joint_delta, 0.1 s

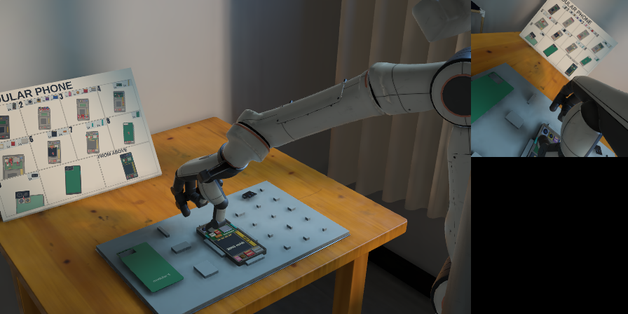R joints -34 4 116 -28 25 24, 551 321 795, 4 3 -100, 93 36 5, 38, tips 21 26 167, 21 108 168, 9 62 105, -14 57 94, -30 56 84. Torso joints 283. Camera -494 671 1511, 82 -35 -45, -39 -92 0

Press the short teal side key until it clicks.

R478508492371536653501t500500500i500499499m500499500r500500499l500500500
